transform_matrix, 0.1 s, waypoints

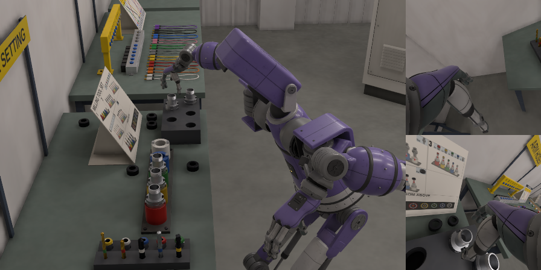R 170 -813 170, 0 0 -100, 39 -92 0, 79, tips 14 0 124, 24 94 126, 6 93 125, -10 40 66. L 335 429 322, 0 0 -100, -99 -17 0, 96, tips 15 12 123, 21 -106 124, 4 -106 125, -13 -107 122. Base. Camera 923 1281 1217, -34 -79 -50, -91 40 -1
right matrix: 0.922 0.387 0.003 0.170 0.387 -0.922 0.000 -0.813 0.003 0.001 -1.000 0.170; gripper: 0.079; thumb: 0.014 0.000 0.124; index: 0.024 0.094 0.126; middle: 0.006 0.093 0.125; ring: -0.010 0.040 0.066
left matrix: 0.170 -0.986 0.004 0.335 -0.986 -0.170 0.000 0.429 0.001 -0.004 -1.000 0.322; gripper: 0.096; thumb: 0.015 0.012 0.123; index: 0.021 -0.106 0.124; middle: 0.004 -0.106 0.125; ring: -0.013 -0.107 0.122
base: 0.000 0.000 0.000

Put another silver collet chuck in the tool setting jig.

right matrix: 0.918 0.397 0.000 0.171 0.397 -0.918 0.001 -0.814 0.000 -0.001 -1.000 0.169; thumb: 0.015 0.000 0.124; index: 0.024 0.093 0.126; middle: 0.006 0.094 0.125
left matrix: 0.170 -0.986 0.004 0.334 -0.986 -0.170 -0.001 0.429 0.001 -0.004 -1.000 0.323
base: -0.001 0.000 0.000
